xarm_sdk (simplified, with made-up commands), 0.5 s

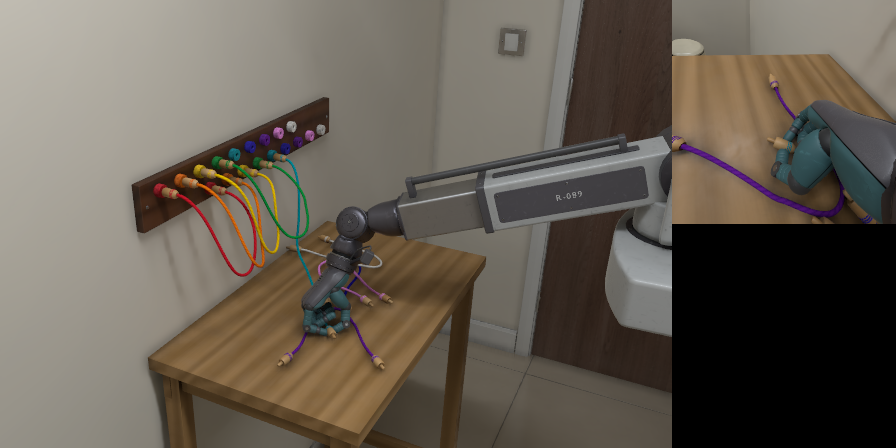R 629 212 -5, -35 15 -92, 73 66 -17, 0, tips 17 35 104, 19 58 103, 7 33 77, -8 29 70, -16 30 60. Base. Camera 149 1295 784, 36 -83 -42, -91 -40 1
arm.set_servo_cartesian([628.8, 212.1, -4.5, -169.5, -19.9, 128.2])
arm.set_gripper_position(0)
arm.move_thumb(17.0, 34.7, 104.4)
arm.move_index(19.0, 58.3, 102.7)
arm.move_middle(6.6, 32.7, 77.3)
arm.move_ring(-8.2, 29.1, 70.4)
arm.move_little(-16.1, 30.3, 60.3)
base.move(0.0, 0.0, 0.0)

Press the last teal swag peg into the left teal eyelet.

arm.set_servo_cartesian([589.0, 211.2, 55.0, -168.6, -19.8, 123.3])
arm.move_thumb(19.7, 55.2, 91.5)
arm.move_index(23.1, 40.1, 90.7)
arm.move_middle(6.7, 30.8, 69.7)
arm.move_ring(-8.1, 28.2, 63.6)
arm.move_little(-16.1, 30.8, 55.1)
base.move(0.1, 0.0, 0.0)
